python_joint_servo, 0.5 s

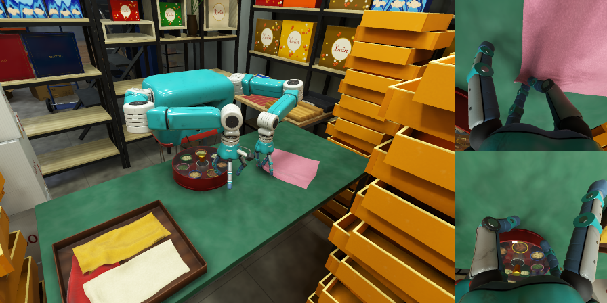R joints 99 41 -76 77 -80 92 1, 542 -130 130, 0 0 -100, -57 -82 0, 50, tips 0 -32 123, 94 0 110, 0 32 123, -92 0 112. L joints 93 45 -84 100 -86 79 151, 463 123 28, 0 0 -100, 22 98 0, 0, tips 0 1 123, 75 0 122, 0 -9 128, -75 0 122. Torso joints 316. Base. Camera 1097 -560 648, -68 52 -52, 59 81 4
right.servo_j([1.731, 0.711, -1.319, 1.341, -1.404, 1.613, 0.023])
right.gripper.move(0.050)
right.move_thumb(0.000, -0.032, 0.123)
right.move_index(0.094, 0.000, 0.110)
right.move_middle(0.000, 0.032, 0.123)
right.move_ring(-0.092, 0.000, 0.112)
left.servo_j([1.619, 0.782, -1.467, 1.744, -1.506, 1.378, 2.633])
left.gripper.move(0.000)
left.move_thumb(0.000, 0.001, 0.123)
left.move_index(0.075, 0.000, 0.122)
left.move_middle(0.000, -0.009, 0.128)
left.move_ring(-0.075, 0.000, 0.122)
torso.move(0.316)
base.move(0.000, 0.000, 0.000)

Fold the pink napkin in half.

right.move_index(0.097, 0.000, 0.108)
right.move_ring(-0.096, 0.000, 0.109)
left.servo_j([1.632, 0.749, -1.464, 1.901, -1.531, 1.377, 2.700])
left.move_thumb(0.000, -0.026, 0.100)
left.move_index(0.076, 0.000, 0.122)
left.move_middle(0.000, 0.036, 0.085)
left.move_ring(-0.076, 0.000, 0.122)
